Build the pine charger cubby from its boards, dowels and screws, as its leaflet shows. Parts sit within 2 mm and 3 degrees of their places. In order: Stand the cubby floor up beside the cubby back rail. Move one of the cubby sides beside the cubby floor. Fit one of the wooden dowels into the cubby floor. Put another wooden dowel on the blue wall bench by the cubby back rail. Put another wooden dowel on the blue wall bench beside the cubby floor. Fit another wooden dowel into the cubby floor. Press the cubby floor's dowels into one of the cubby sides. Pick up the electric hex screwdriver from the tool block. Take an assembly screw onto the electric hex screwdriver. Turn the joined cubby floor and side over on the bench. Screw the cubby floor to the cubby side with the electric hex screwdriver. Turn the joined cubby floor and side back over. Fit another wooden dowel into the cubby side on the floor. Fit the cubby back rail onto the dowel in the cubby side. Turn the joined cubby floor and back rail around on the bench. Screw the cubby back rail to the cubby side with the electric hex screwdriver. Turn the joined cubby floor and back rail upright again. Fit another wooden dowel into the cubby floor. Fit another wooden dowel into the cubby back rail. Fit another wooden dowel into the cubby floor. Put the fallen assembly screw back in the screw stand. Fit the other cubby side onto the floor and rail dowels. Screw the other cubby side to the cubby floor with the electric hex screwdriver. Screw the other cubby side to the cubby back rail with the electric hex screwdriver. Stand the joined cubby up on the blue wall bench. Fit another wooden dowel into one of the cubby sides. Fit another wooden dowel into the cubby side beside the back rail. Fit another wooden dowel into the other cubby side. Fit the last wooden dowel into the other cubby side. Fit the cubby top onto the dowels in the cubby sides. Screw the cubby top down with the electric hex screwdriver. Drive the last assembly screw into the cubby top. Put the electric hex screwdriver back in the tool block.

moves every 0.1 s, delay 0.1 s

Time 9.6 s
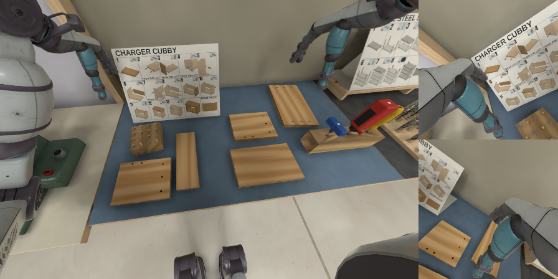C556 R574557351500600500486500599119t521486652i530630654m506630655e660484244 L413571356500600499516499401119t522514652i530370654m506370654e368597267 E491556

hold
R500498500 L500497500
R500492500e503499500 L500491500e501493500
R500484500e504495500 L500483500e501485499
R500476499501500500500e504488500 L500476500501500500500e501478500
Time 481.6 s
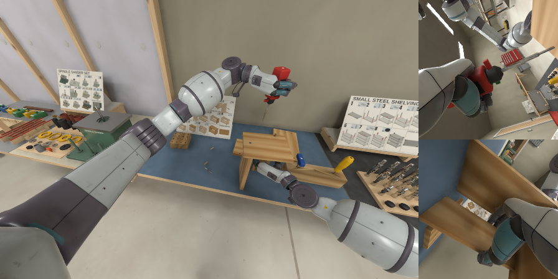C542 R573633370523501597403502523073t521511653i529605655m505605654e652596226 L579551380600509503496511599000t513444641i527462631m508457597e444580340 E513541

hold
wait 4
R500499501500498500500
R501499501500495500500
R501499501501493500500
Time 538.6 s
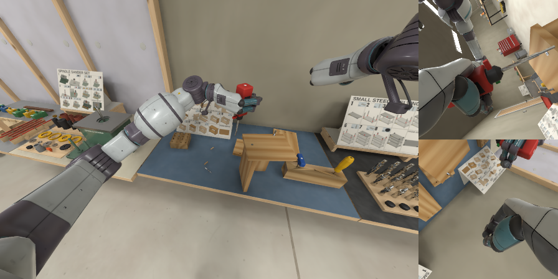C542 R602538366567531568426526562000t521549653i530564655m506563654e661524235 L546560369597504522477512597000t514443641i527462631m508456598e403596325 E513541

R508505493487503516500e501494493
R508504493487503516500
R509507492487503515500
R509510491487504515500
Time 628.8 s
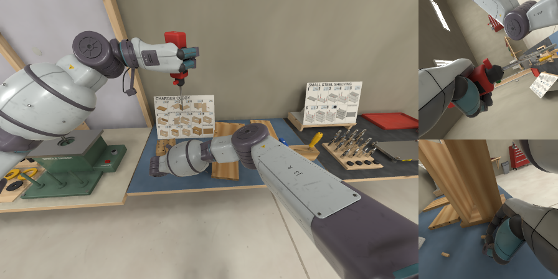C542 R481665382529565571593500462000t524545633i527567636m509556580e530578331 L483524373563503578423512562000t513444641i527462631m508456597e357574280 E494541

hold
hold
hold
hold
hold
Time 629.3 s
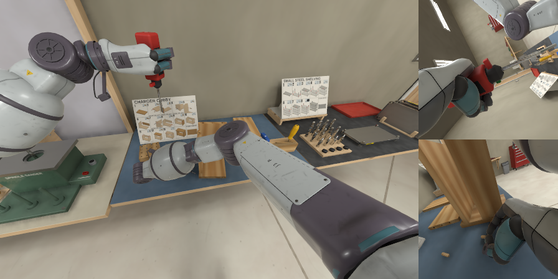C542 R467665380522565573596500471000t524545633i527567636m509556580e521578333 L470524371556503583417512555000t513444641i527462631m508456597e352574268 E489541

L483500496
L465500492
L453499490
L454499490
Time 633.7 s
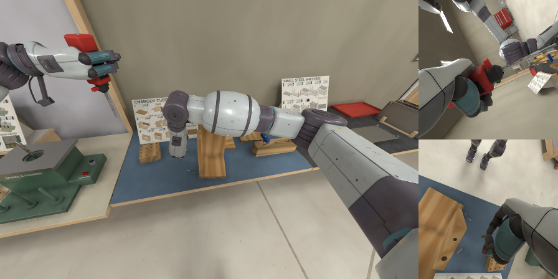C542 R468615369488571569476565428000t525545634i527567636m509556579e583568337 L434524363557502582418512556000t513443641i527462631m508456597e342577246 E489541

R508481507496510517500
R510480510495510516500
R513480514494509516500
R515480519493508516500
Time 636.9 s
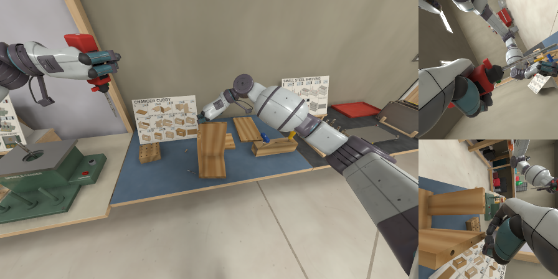C542 R493600401453572550426499432000t524545634i527567636m509556580e613583320 L434524363556502583418512556000t513443641i527462631m508456597e342577246 E489541

R496501501
R497502501
R498501501
R498501500
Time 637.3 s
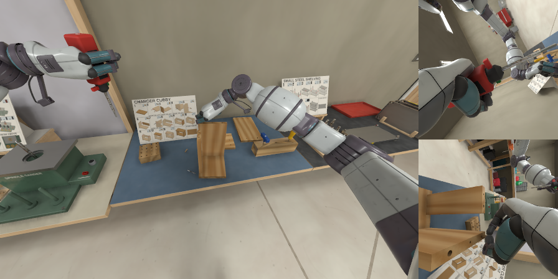C542 R492601402453572550426499432000t524545634i527567636m509556580e611583320 L434524363556502583418512556000t513443641i527462631m508456597e342577246 E489541

R499501500
R500503500
R500504500
R500504500t501505498
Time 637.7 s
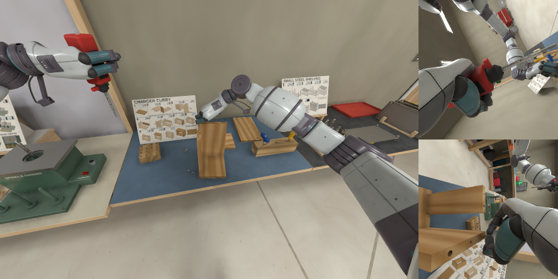C542 R491602402453572550426499432000t524545634i527567636m509556580e611583321 L434524363556502583418512556000t513443641i527462631m508456597e342577246 E489541

Rt502506497i501494496m500500499
R500501499t502507497i501493496
Rt502508496
Rt502509496i502492495
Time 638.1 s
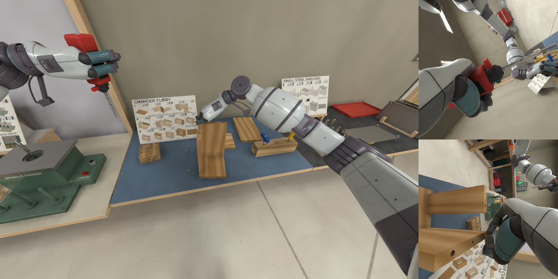C542 R491602402453572550426499432000t524545633i527567636m509556579e611584320 L434524363556502583418512556000t513443641i527462631m508456597e342577246 E489541

R499500500i502491495
R499496500
R500491499
R500487499
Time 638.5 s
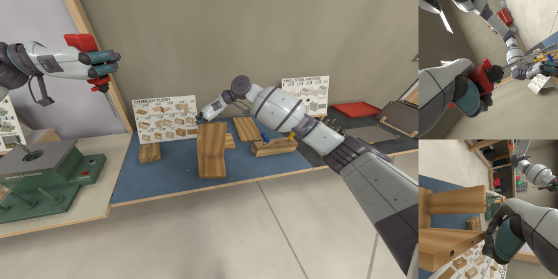C542 R491601402453573550426499432000t525545634i528566636m509556579e611584320 L434524363556502583418512556000t513443641i527462631m508456597e342577246 E489541

R500488500t501507497i501494496
R500492500t501504498i501496497
hold
Ri500496497
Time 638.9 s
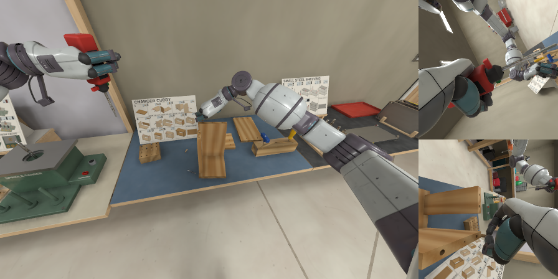C542 R491597402453573550426499432000t525545634i528566636m509556579e611582321 L434524363556502582418512556000t513443641i527462631m508456597e342577246 E489541

Rm500500501
hold
R501501500503500503500
R502504500506500507500
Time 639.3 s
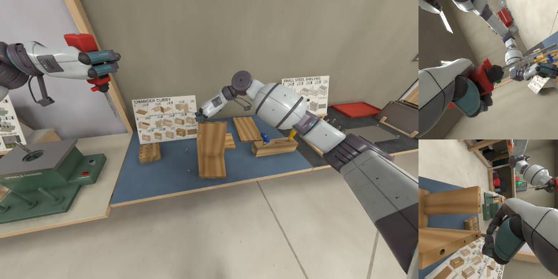C542 R491597402452572550426499432000t525545633i527567636m509556580e611582321 L434524363556502582418512556000t513443641i527462631m508456597e342577246 E489541

R504506499507500509500t501505498
R504504499507500508500
R502502500505500505500t500504498
Re503501497
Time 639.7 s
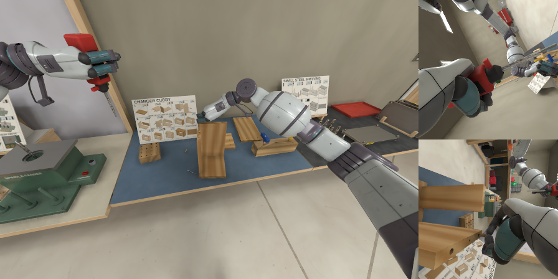C542 R492599402446562557426497432000t525545633i527567636m509556580e614587316 L434524363557502582418512556000t513443641i527462631m508456597e342577246 E489541

hold
hold
R500502499
R500503499
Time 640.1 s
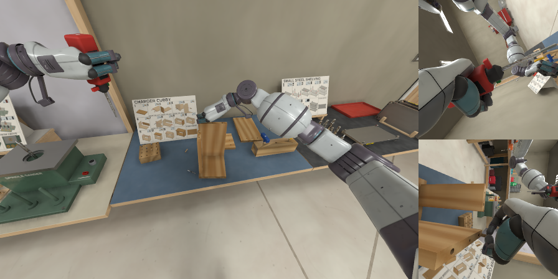C542 R492599402445561557427498432000t525545633i527567636m509556580e615588316 L434524364556502582418512556000t513443641i527462631m508456597e342577246 E489541

R500504499
R500504499
R500504500
R500503500
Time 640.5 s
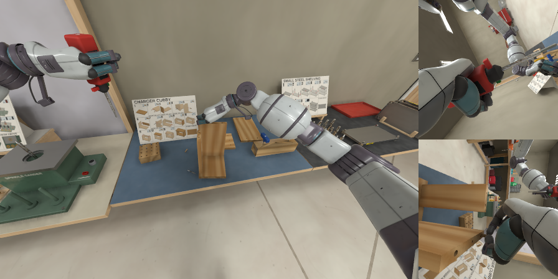C542 R492601402445561557427498432000t525545633i527567636m509556580e615589315 L434524364556502583418512556000t513443641i527462631m508456597e342577246 E489541

R501505500t501505498
R501505500t501506498i501494497m500500499
hold
Rt502507497i502493496
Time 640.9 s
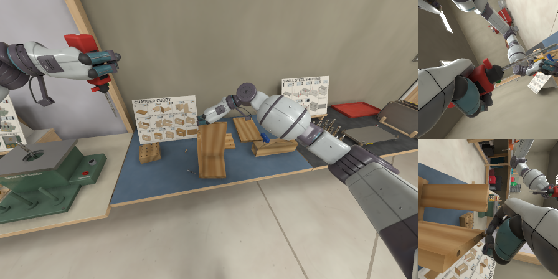C542 R492602402445561557426498432000t524545633i527567636m509556579e615589315 L434524364556502582418512556000t513443641i527462631m508456597e342577246 E489541

Rt502508496i502492495
R500502499i502491495
Rt501506497i500493496
Rt501504498i500496497
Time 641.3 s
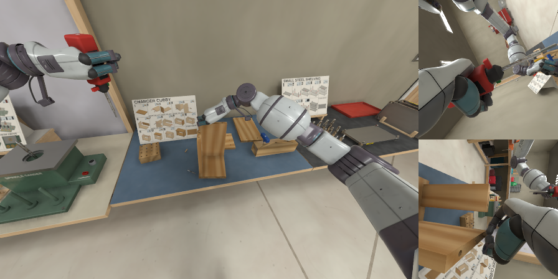C542 R492602402445561557426498432000t524546633i528567636m509556579e615589315 L434524364556502583418512556000t513443641i527462631m508456597e342577246 E489541

R500501499t502505498i501495497
R500503500t502504498i501496497
Rt502505498
Ri501495497
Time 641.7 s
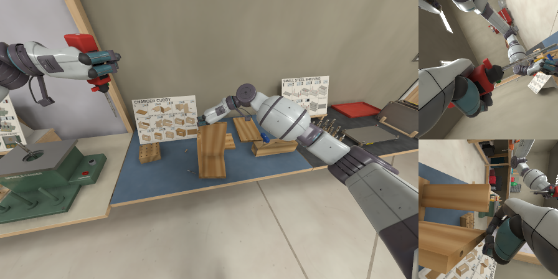C542 R492603402445561557427498432000t524545633i528567636m509556579e615590315 L434524364556502583418512556000t513443641i527462631m508456597e342577246 E489541

Rt501504498i500496498
hold
R500500499m500500501
Rt501502499i501498499
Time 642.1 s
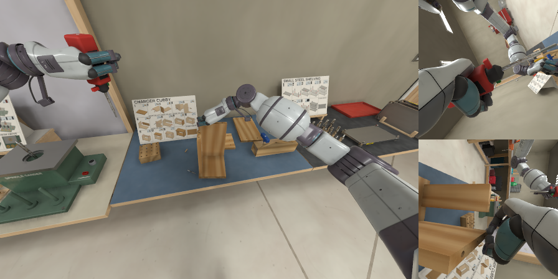C542 R492603402445561557427498432000t524545633i527567636m509556579e615590315 L434524364556502582418512556000t513443641i527462631m508456597e342577246 E489541

Rt501500500i501500500m500500499
Rt500499500i500501500m500500499
hold
Rt499498500i499502500
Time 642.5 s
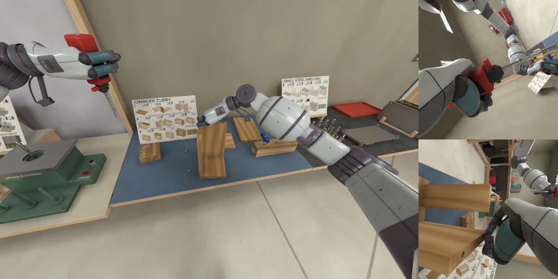C542 R492603402445561557427498432000t525545633i528567636m509556579e615590315 L434524364556502583418512556000t513443641i527462631m508456597e342577246 E489541

Rt499497500i499505500m500499504
Rt500494500i499509500m500500507
Rt500494500i499508499m500500507
Rm500500508
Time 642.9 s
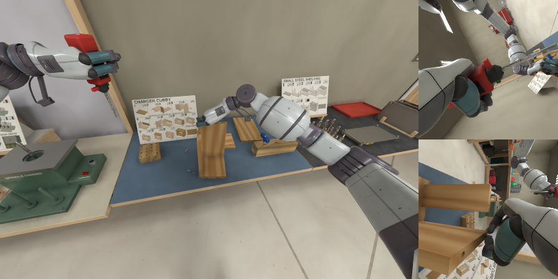C542 R492603402445561557427498432004t524540633i527574636m509555583e615590315 L434524364556502582418512556000t513443641i527462631m508456597e342577246 E489541

Rt500499500m500500507
Rt500502500m500499506
hold
hold
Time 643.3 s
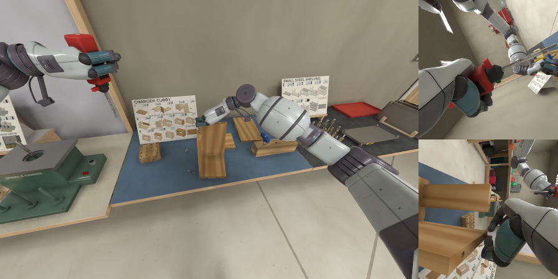C542 R492603402445561557427498432007t524539633i526577635m509554592e615590315 L434524364556502582418512556000t513443641i527462631m508456597e342577246 E489541

hold
R500498500
R500494500
R500491500498500499500
R500491500495500496500
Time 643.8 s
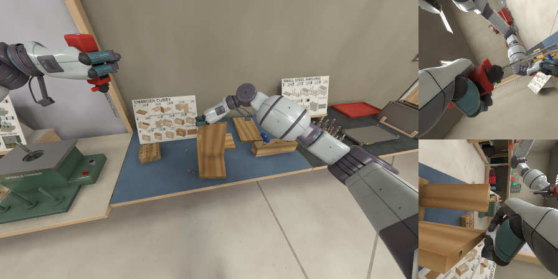C542 R492602402445561557427498432005t524540633i526577635m509554592e615590315 L434524364556502582418512556000t513443641i527462631m508456597e342577246 E489541

R499492500492500492500
R498493501489500488500
R498495502487500486500
R498496502486500485500e477472523
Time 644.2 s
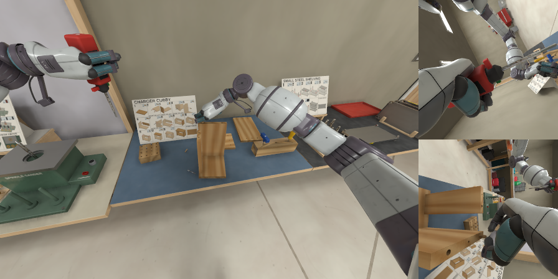C542 R492599402453574549426498432005t524540633i526577635m509554592e611584320 L434524364556502583418512556000t513443641i527462631m508456597e342577246 E489541

R498497502486500485500
R498496502486500485500
R497497501486500485500
R497497502486500485500
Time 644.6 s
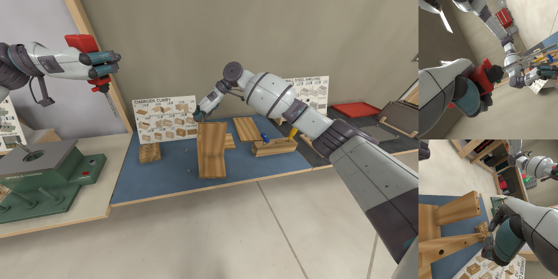C542 R492599402469590532426499433005t524540633i526577635m509554592e602574329 L434525364556502583418512556000t513443641i527462631m508456597e342577246 E489541

R497497502486500485500
R497498502486500485500
R497498502487500485500
R498499502487500485500
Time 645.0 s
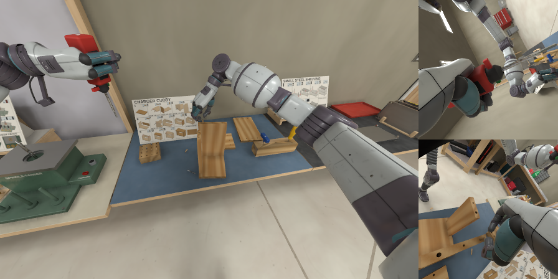C542 R492598402488598513426500433005t524540633i526577635m509554592e588566336 L434525364556502583418512556000t513443641i527462631m508456597e342577246 E489541

R498499502489500488500
hold
R500500500
hold
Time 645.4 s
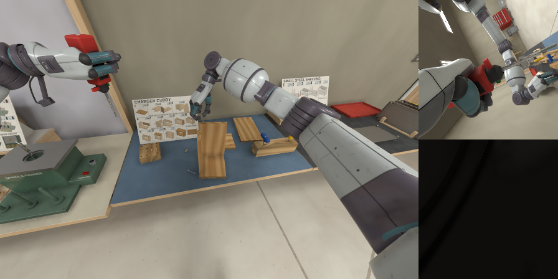C542 R492598402500600500426500432005t524540633i526577635m509554592e576561340 L434525364556502583418512556000t513443641i527462631m508456597e343577246 E489541

hold
hold
hold
R499501500
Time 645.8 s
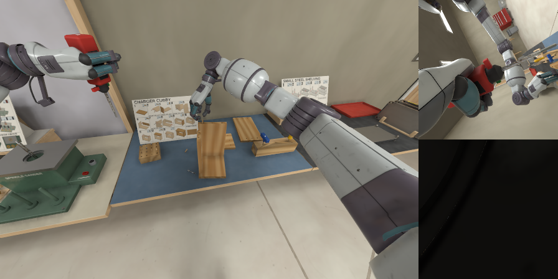C542 R492598402500600501426501433005t524540633i526577635m509554592e576561340 L434524364556502583418512556000t513443641i527462631m508456597e342577246 E489541

hold
R500500500
hold
hold
R500500500500507499500t500501500i500498500e509498498
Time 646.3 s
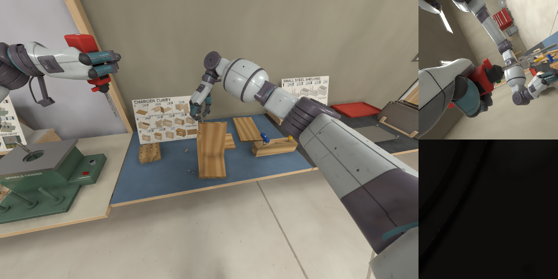C542 R491598402500600501426501433005t524540633i526577635m509554592e576561340 L434524364556502583418512556000t513443641i527462631m508456597e342577246 E489541

R501501501500515499500t500505500i501495500
R503501501500519500500
R503502500500519501500i501495500
R502501500501518501500t500503500i500495500
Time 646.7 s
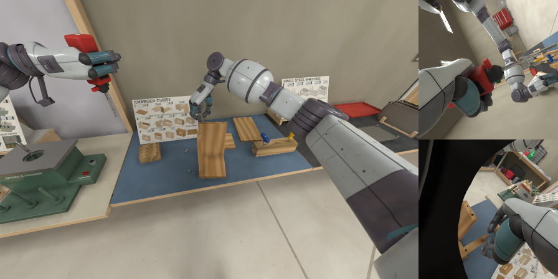C542 R492599402502600500414502449000t524544633i527573635m509554592e581561339 L434524364556502582418512556000t513443641i527462631m508456597e342577246 E489541

R502500500501518500500t500503500i500495500
R502501500500518500500t500503500i500495500e522501493
R501501500500517501500t500504500
R501500500500511501500t500504500
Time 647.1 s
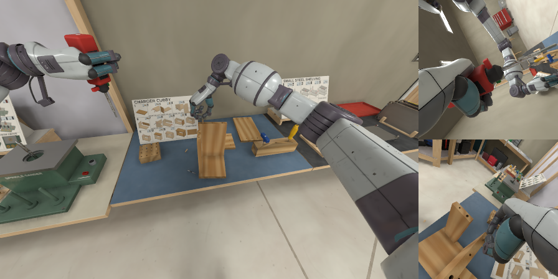C542 R493599403502600500404502472000t524547634i528567635m509554592e589563336 L434524364557502582418512556000t513443641i527462631m508456597e342577246 E489541

R501500500t500500499
Rt501505497i501493497m500500499
Rt501502498i501496498m500499496
Rt501505498i501495498
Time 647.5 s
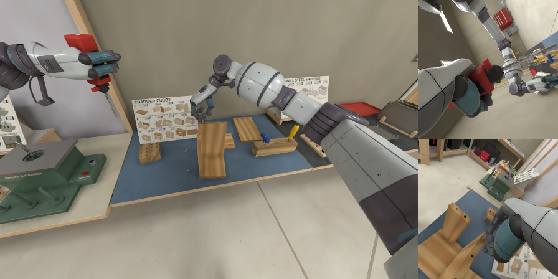C542 R493599403502600500402502478000t524549633i528565635m509554592e592563335 L434524364556502582418512556000t513443641i527462631m508456597e342577246 E489541

Rt500502499i500499499m500500496
R500500499m500500496
R500502499501501500500t500501499
R499505500m500501497
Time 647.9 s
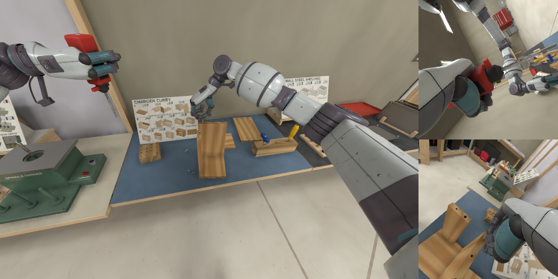C542 R493599403502600500402502479000t524549633i528565635m509554586e592563335 L434524364556502582418512556000t513443641i527462631m508456597e342577246 E489541

R499507500m500501499
R499509500
R500512500
R500514500i500499500
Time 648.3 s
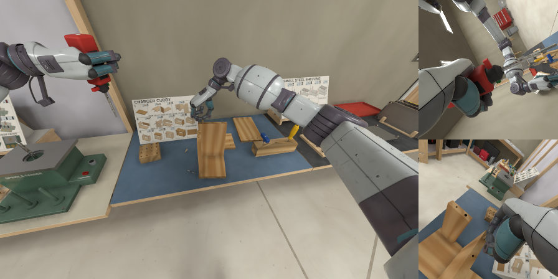C542 R492602403502600501402502479000t524549632i528565635m509554585e593565335 L434524364556502583418512556000t513443641i527462631m508456597e342577246 E489541

R500519499t501504499i501495498m500500501
R500525500500500500500t501502501i501497500m500500502
R500528501t501502502i501496499m500500503
R500529501t502503503i501495498
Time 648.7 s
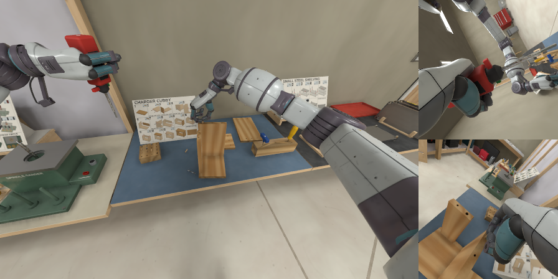C541 R492605404501600502402501479000t523550628i528567636m509554586e592566335 L434524364556502583418512556000t513443641i527462631m508456597e342577247 E489541

R500527500t501503503i500494497
hold
Rt502503504i501492497m500500499
hold
Rt502504504i502491496
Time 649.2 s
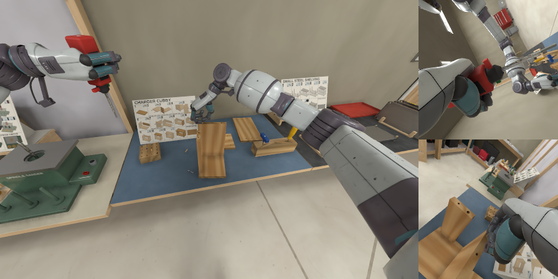C541 R492606404500600502402501480000t523551627i527568636m509555587e592568335 L434524364556502583418512556000t513443641i527462631m508456597e342577247 E489541

hold
R499522501t502505503i502490495m500500499
R499513500e501501499
R499504500t502506502i501488494e502496500
R499502500
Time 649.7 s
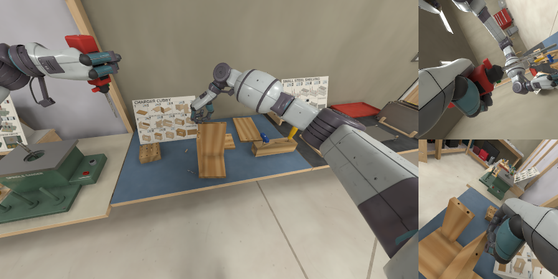C541 R492605403501600501402501479000t523551628i528567636m509555586e592567335 L434525364556502583418512556000t513443641i527462631m508456597e342577247 E489541

Rt503507500i503488493m500500499
Rt502508499
Ri502489493
Rt502508497m500500499
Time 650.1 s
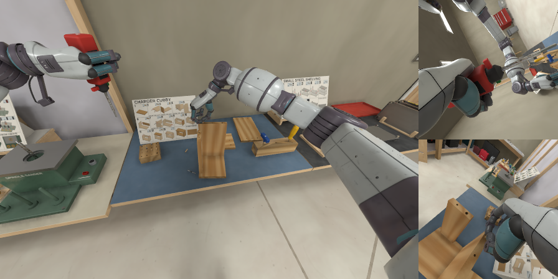C542 R492604403501600502402501479000t524551631i532564635m509555585e593566335 L434524364556502582418512556000t513443641i527462631m508456597e342577246 E489541

Rt502504498i497493495m500500501
Rt502496501i499502498m500500505
R501506501t502491502i498509500m499500507
Rt502490503i499510501m500500503
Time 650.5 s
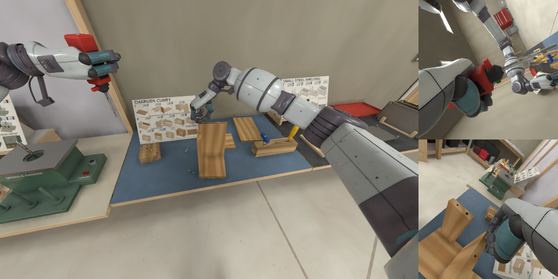C542 R492605403501600502402502479000t523550630i528566634m509554588e593566334 L434524364556502583418512556000t513443641i527462631m508456597e342577246 E489541

Rt502489504m500500504
Rt501490505m500500502
Rt501491505
Rt500491506
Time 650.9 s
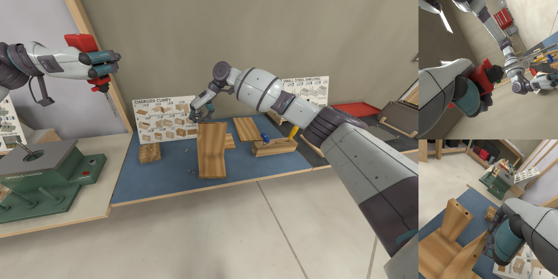C542 R492605403501600502402502479000t525544631i527575636m509554593e593566335 L434524364556502583418512556000t513443641i527462631m508456597e342577246 E489541

hold
Rt500491506
Rt499500500
Rt500503499
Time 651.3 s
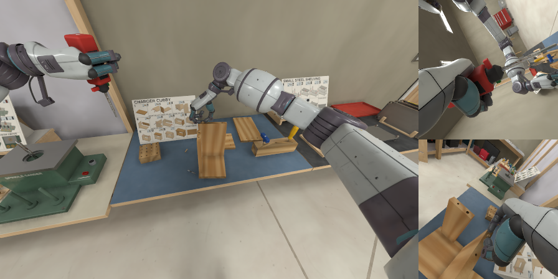C542 R492605403501600501402502479007t525537635i527575636m509554593e593566334 L434524364556502583418512556000t513443641i527462631m508456597e342577246 E489541

R500498499t499504498
R500493500t500504498
R500489500
R500490500
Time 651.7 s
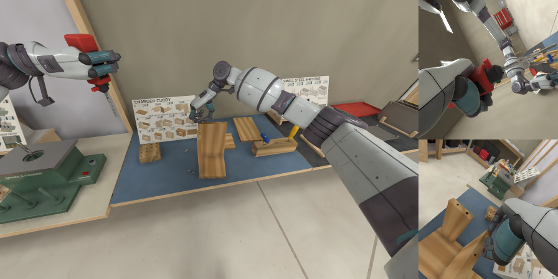C542 R492604403501600501402502479003t524541633i527575635m509554593e593566334 L434524364556502582418512556000t513443641i527462631m508456597e342577246 E489541

hold
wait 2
R500500500
hold
hold
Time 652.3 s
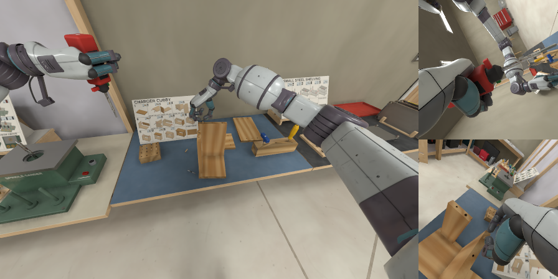C542 R492602403501600501402502479002t524542633i527575635m509554593e593565334 L434524364556502583418512556000t513443641i527462631m508456597e342577246 E489541

R500500499
hold
hold
R501500500
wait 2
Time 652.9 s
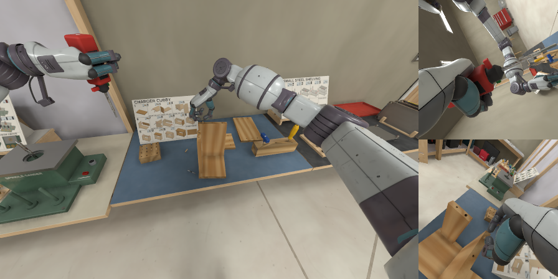C542 R493602403501600501402502479002t524542633i527575635m509554593e593565334 L434524364556502583418512556000t513443641i527462631m508456597e342577246 E489541

R500490500
R500482499
R499484499
hold
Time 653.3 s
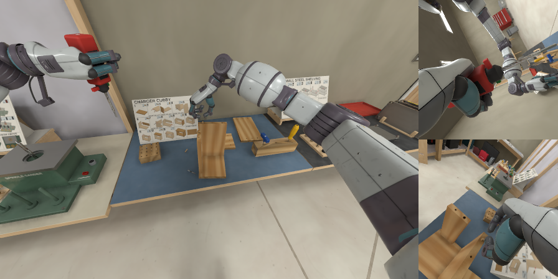C542 R492597402501600501402501479002t524542633i527575635m509554593e593563335 L434524364556502582418512556000t513443641i527462631m508456597e342577246 E489541

R500500500
hold
hold
hold
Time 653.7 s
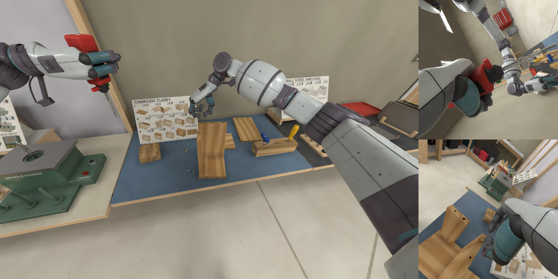C542 R492596402501600501402501479002t524542633i527575635m509554593e593563335 L434524364556502583418512556000t513443641i527462631m508456597e342577246 E489541

B500501500
B500505500
B500512500
B500518500
B500524500
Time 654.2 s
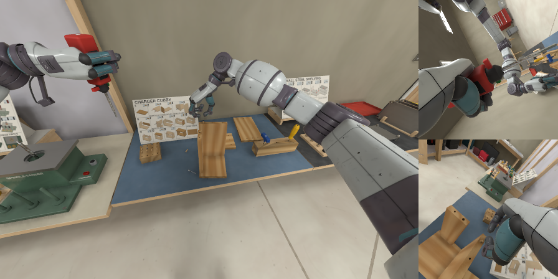C542 R492597402501600501402501479002t524542633i527575635m509554593e592563335 L434524364556503583418511556000t513443641i527462631m508456597e341577246 E489541

B500528500
B500532500
R500500500 B501535500
B501537500
